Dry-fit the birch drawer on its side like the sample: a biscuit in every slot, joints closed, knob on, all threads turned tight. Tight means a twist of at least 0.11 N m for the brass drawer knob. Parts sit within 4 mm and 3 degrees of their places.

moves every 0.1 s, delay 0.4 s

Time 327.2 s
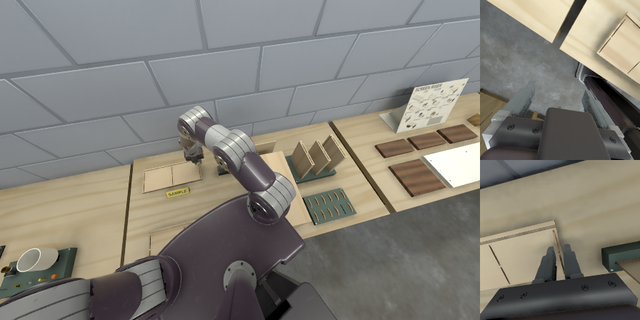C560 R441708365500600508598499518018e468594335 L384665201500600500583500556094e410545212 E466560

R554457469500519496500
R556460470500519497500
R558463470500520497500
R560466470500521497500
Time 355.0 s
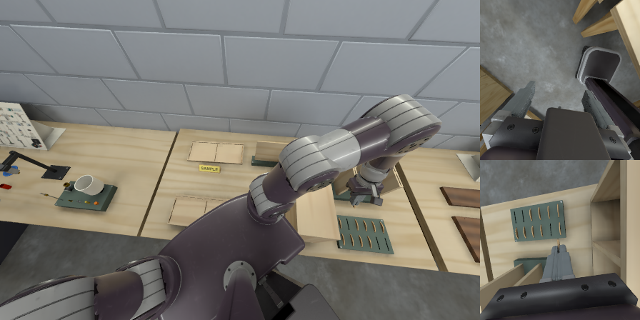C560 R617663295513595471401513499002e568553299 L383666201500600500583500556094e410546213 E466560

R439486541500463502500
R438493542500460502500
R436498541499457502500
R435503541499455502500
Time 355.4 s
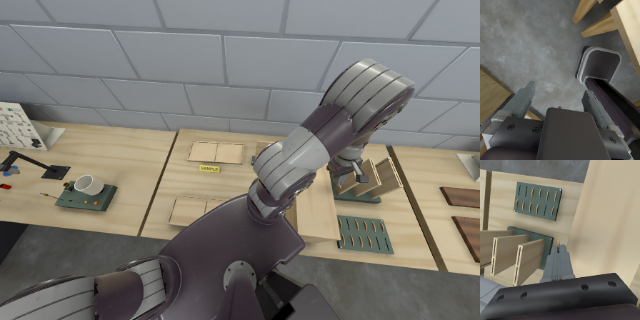C560 R596648311524595478408515464002e544540299 L384666201500600500583500556094e410546213 E466560

R435507541499455502500
R435511540499456502500
R434513539499457502500
R433516538499459501500
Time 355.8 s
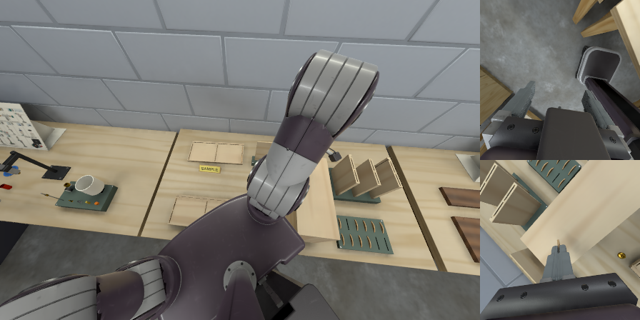C560 R570644328532594492442513420002e530536295 L384666201500600500583500556094e410547213 E466560

R432518537499462501500
R432520535499465501500
R432521534499467500500
R433523533499469500500
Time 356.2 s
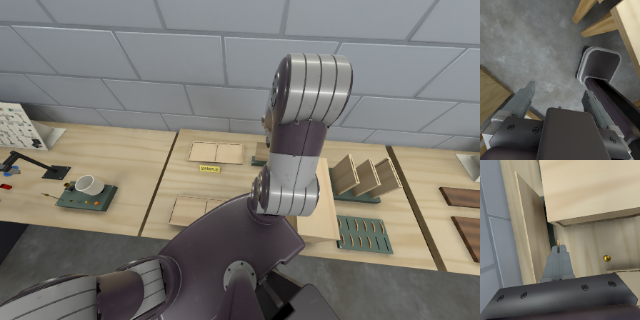C560 R543648344531594510500510401002e524537299 L384666201500600500583500556094e410547213 E466560

R433524533500471500500
R433525532500474500500
R433525530500476500500
R433526530500478500500
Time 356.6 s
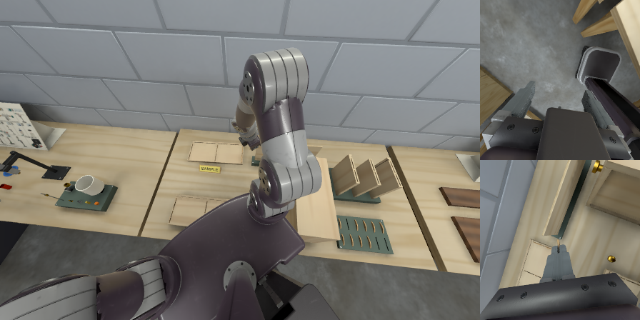C560 R516656358525595522548507413002e513542311 L384666201500600500583500556094e410547213 E466560

R433527529500479499500
R433527528500480499500
R434527528501481500500
R434528527501482500500
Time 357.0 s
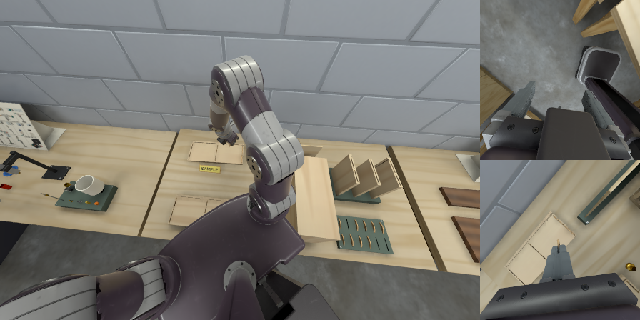C560 R488667371517595528577505436002e498553323 L384667201500600500583500556094e410547213 E466560

R434529526501483499500
R434529525501484499500
R436530524501484500500
R447534520501487500500
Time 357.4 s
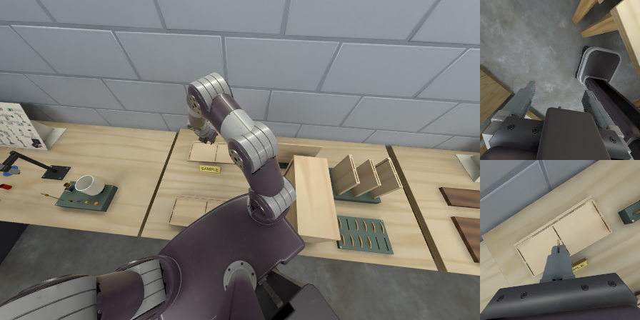C560 R461679382511594531592502460002e482568332 L384667201500600500583500556094e411547213 E466560

R460538515501490501500
R477536509501494501500
R491530504
R498517501
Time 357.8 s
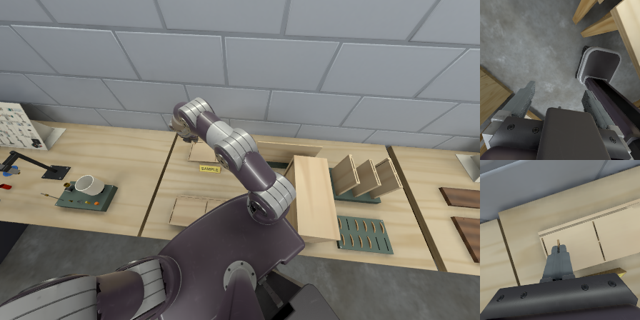C560 R435691392507594532598499482002e468591336 L384667201500600500583500556094e411547213 E466560

R500506500
hold
hold
hold
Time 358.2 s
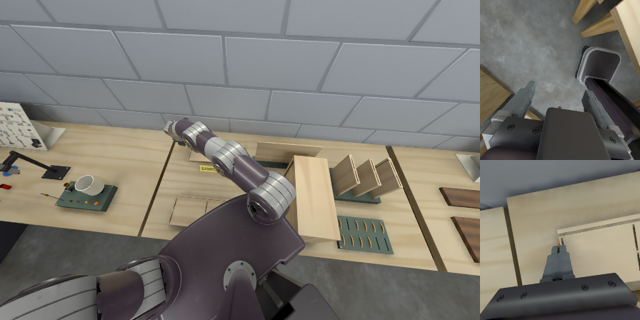C560 R424706396505594533600498491002e465614337 L384667200500600500583500556094e411547213 E466560

hold
R503499500
hold
hold
hold
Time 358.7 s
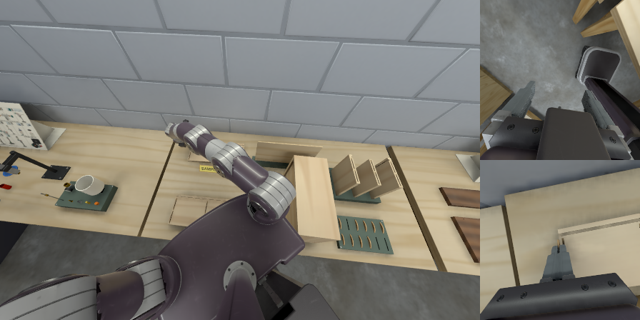C560 R424707397504594534600499491002e465616337 L384667201500600500583500556094e411547213 E466560

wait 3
R503501498
R506504496500499501500
R507506496
R505506497
R502507499
